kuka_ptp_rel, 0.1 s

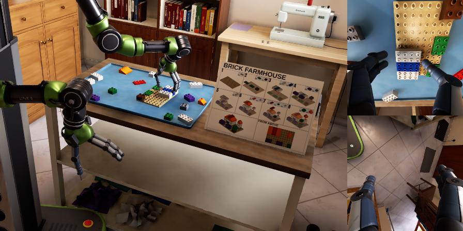R joints 1 -33 129 0 -105 0, 307 -226 122, 52 -2 -86, 86 -3 52, 126, tips 0 -75 146, 12 74 147, -12 74 147. L joints 28 20 67 -34 -107 -62, 467 491 63, 2 0 -100, -87 50 -2, 72, tips 0 45 144, 12 -44 146, -12 -44 146. Torso joints 724. Base. Camera 540 -1130 817, -2 87 -49, 100 6 7

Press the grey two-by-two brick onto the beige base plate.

R: PTP_REL {A1 -0.05, A2 0.03, A3 -0.02, A4 0.00, A5 -0.02, A6 0.05}
L: PTP_REL {A1 -2.09, A2 -0.60, A3 1.14, A4 -1.17, A5 3.69, A6 -6.02}
L: GRIP(73.0)
